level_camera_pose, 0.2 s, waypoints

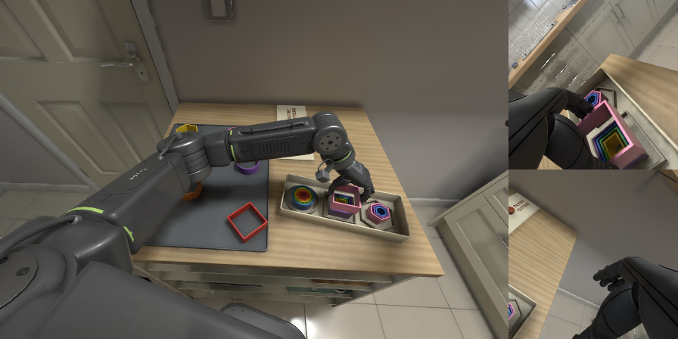R 408 208 223, 0 100 0, 32 0 95, 81, tips 13 -10 103, 18 89 104, 3 90 105, -11 90 102, -24 88 86. L 236 451 284, 0 100 -1, -97 0 24, 61, tips 13 -2 104, 20 -75 105, 5 -76 105, -8 -34 48, -18 -35 44. Base. Head 18 51. Camera 529, 0 77 63, 100 0 0
R602552306500600500532500595081t500500500i500500500m500500500r500500500l500500500 L559613321500600499403500524061t500500500i500500500m500500500r500500500l500500500 B500500500 E500500

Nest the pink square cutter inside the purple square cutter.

L559613321500600500403500524047t501485500i499507500m500507500
